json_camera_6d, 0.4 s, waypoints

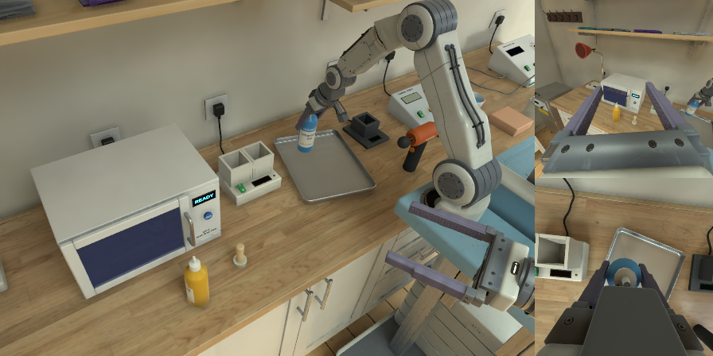R 125 -175 1284, -29 40 87, 82 -36 45, 53. L 191 76 547, -85 -36 40, 53 -68 51, 80. Camera 937, 6 -71 -70
{"right": {"position": [0.125, -0.175, 1.284], "rotation": [-0.495, -0.840, 0.225, 0.818, -0.363, 0.446], "gripper": 0.053}, "left": {"position": [0.191, 0.076, 0.547], "rotation": [-0.086, -0.641, -0.763, 0.526, -0.679, 0.511], "gripper": 0.080}}

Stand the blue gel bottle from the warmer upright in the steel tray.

{"right": {"position": [0.148, -0.135, 1.339], "rotation": [-0.455, -0.856, 0.245, 0.847, -0.331, 0.416], "gripper": 0.048}, "left": {"position": [0.191, 0.076, 0.546], "rotation": [-0.086, -0.641, -0.763, 0.526, -0.679, 0.512], "gripper": 0.080}}
